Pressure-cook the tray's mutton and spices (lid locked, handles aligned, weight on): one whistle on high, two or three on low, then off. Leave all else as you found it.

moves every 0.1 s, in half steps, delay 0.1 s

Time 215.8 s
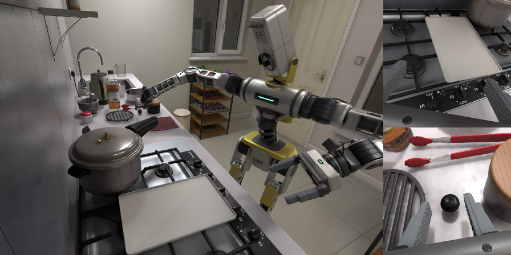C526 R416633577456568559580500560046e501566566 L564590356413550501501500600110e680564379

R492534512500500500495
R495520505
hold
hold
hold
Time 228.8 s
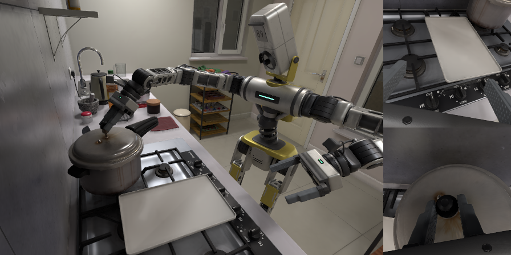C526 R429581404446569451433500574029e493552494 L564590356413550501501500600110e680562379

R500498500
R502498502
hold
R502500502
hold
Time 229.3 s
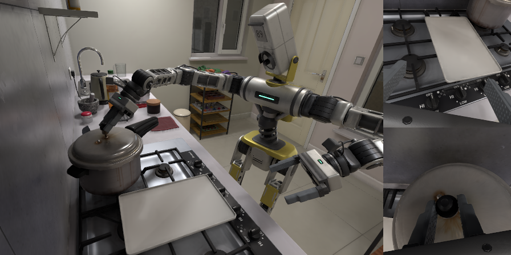C526 R429581404446568451433500574029e493552494 L564590356413550501501500600110e680562379

hold
hold
hold
hold
hold
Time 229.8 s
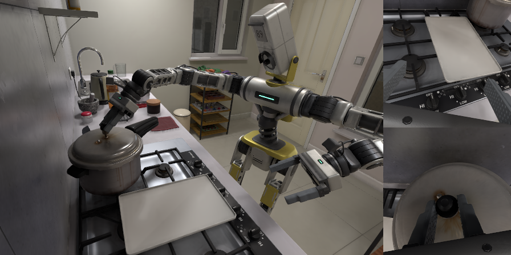C526 R429581405446568451433500574029e493552494 L564590356413550501501500600110e680562379

hold
R500504500
R500510500
R500514500
R500514500
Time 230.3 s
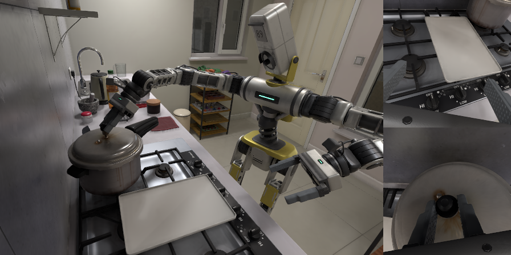C526 R429583405446569451433500574029e492553495 L564590356413550501501500600110e680562379

R500514500
R500512500500500500526
hold
R500506500
hold
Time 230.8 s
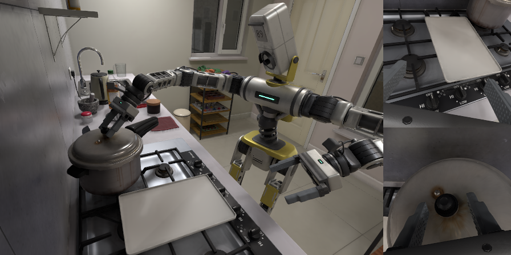C526 R429586404446568451433500574055e492554495 L564590356413550501501500600110e680562379

hold
hold
hold
hold
hold
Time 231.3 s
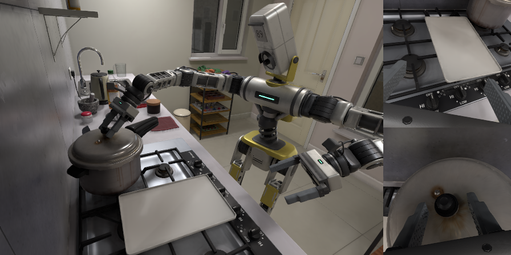C526 R429586404446569451433500574055e492554495 L564590356413550501501500600110e680562379

hold
hold
R511484512 L495502507507498503500
R528470525500502500495 L489506515516494507500
R557464539503504495500 L479512527529486512500
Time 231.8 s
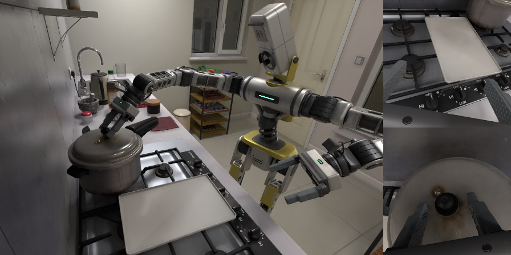C526 R430585405446569451433499574055e492553496 L563591356413549502501498600110e680562379

R586472547506508491495 L469518537540480516500
R604496547509514486500e497464542 L463522545549478520500
R613522541514518481495 L461524547554476523500
R619534538516520478500 L459526548556476523500
R620538536516520478495 L457524550558476522500
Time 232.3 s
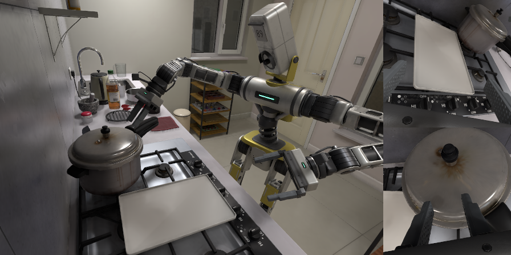C526 R456582417449578463442501581040e490544509 L554596368405532502486454587110e675562376

R619544538515518476500 L459522548556474523500
R615552539517516474500 L461524545556472523500e449516472
R607566541518512472500e500506492 L461526545556474523500e443538473
R601578540520508469500e500504492 L460526543556474523500e435544475
R595588541520504467500e492532491 L464522540552476522500e432540478
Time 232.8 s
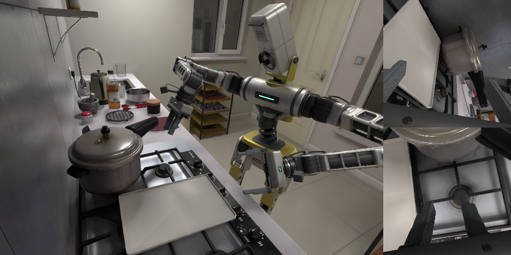C526 R487596427465592482454500589035e491544507 L543603381401515491483412545110e659567369

R591594542519500465500e489548494 L469520537545480519500e433538484
R587592543519500465500 L477514525532484514500
R580586540518500468500 L487510515518490508500
R564566529513500475500 L495502507509496504500
R543544521508500482500
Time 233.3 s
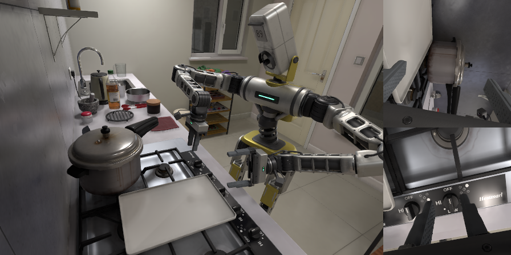C526 R511620437494600498455500589035e489557506 L537608389402507480490401512110e647574367

R522522510 L500500500
hold
R500500500
hold
hold
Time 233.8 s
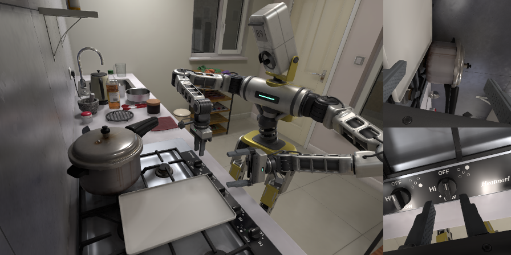C526 R515624439500600500455500589035e488558506 L537607389402507480490401512110e647574366

hold
hold
hold
hold
hold
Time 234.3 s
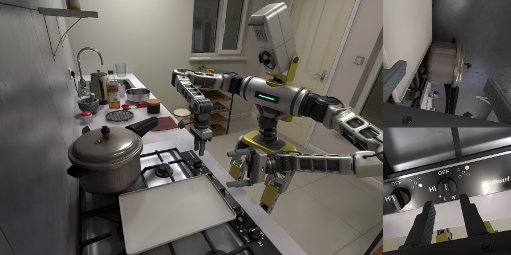C526 R515624439500600500455500589035e488558506 L537607389402507480490401512110e647574367

hold
hold
hold
hold
hold
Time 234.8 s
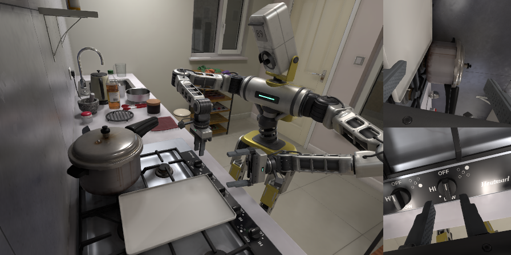C526 R515624439500600500455500589035e488558506 L537607389402507480490401512110e647574367

hold
hold
hold
hold
hold
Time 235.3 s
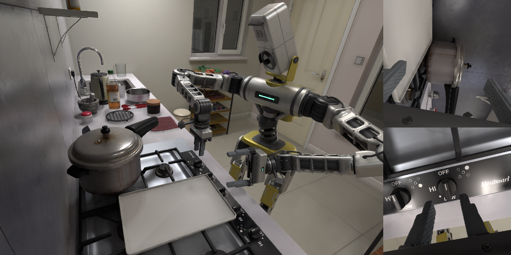C526 R515624439500600500455500589035e488558506 L537607389402507480490401512110e647574367

hold
hold
hold
hold
hold
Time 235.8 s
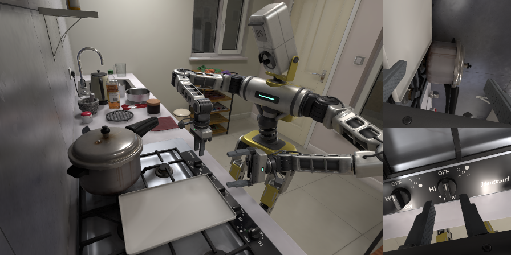C526 R515624439500600500455500589035e488558506 L537607389402507480490401512110e647574367

hold
hold
hold
hold
hold
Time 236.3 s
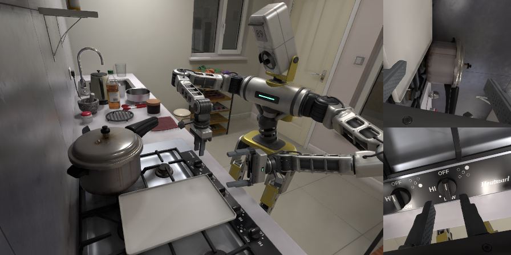C526 R515624439500600500455500589035e488558506 L537607389402507480490401512110e647574367

hold
hold
hold
hold
hold
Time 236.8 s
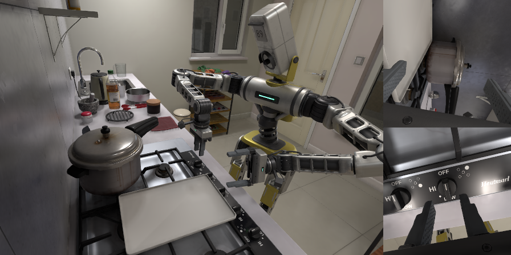C526 R515624439500600500455500589035e488558506 L537607389402507480490401512110e647574367

hold
hold
hold
hold
hold
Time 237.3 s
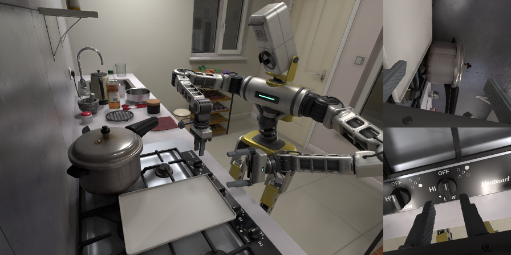C526 R515624439500600500455500589035e488558506 L537607389402507480490401512110e647574367

hold
hold
hold
hold
hold
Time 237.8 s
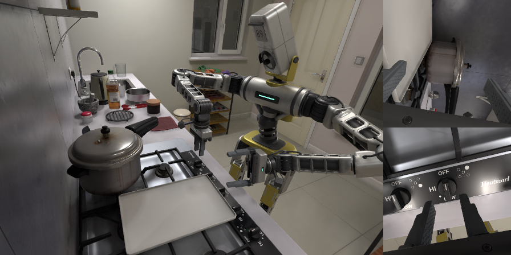C526 R515624439500600500455500589035e488558506 L537607389402507480490401512110e647574367

hold
R500516500
R500532500
R502544500
R502550500
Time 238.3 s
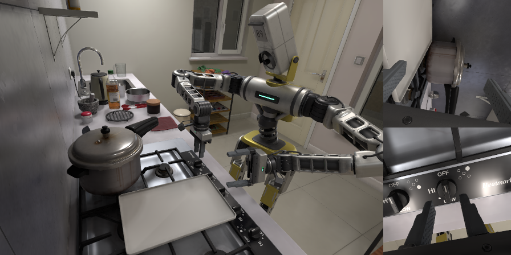C526 R515629439500600500455500589035e488561505 L537607389402507480490401512110e647574367

R502548500
R502536498500498500500
R500520500
R500506500
hold
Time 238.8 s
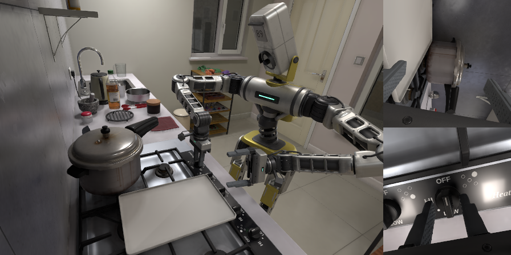C526 R515638439500600500454500589035e488566504 L537607389402507480490401512110e647574367

R500498500500500500495
R500500500
hold
R500500500500500500495
hold
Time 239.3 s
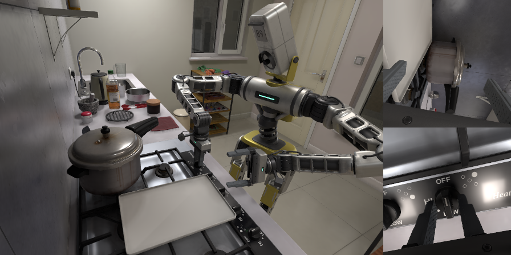C526 R515638439500600500454500589025e488566504 L537607389402507480490401512110e647574367

R500500500500500500495
hold
R500500500500500500495
hold
R500500500500500500495
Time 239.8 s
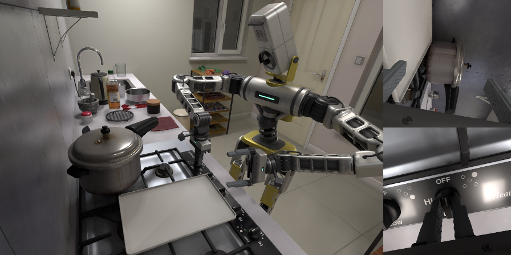C526 R515638439500600500454500589015e488566504 L537607389402507480490401512110e647574367

hold
R502500498500500500497
hold
R502500498500500500497
R502500498500500500497
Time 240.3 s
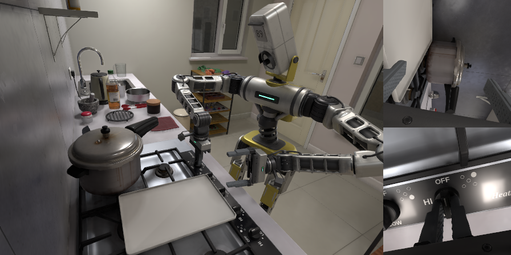C526 R515638439500600500455500589012e488565504 L537607389402507480490401512110e647574367

R502500498500500500504
hold
hold
hold
hold
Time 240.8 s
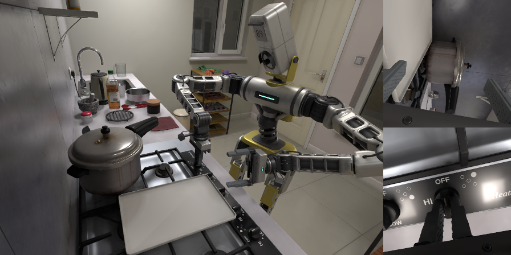C526 R515638439500600500455500589012e488565504 L537607389402507480490401512110e647574367

hold
hold
R502500498500478500500
R502500498500454500500
R502500498500438500500e500492500
